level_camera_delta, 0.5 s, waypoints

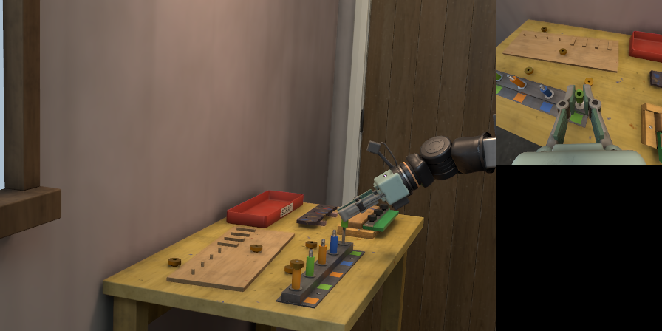R 226 353 1556, -83 56 3, 3 0 100, 13. Camera 1220, 1 17 99, 100 -4 0

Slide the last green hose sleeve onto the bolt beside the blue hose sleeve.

R500537500500500500496
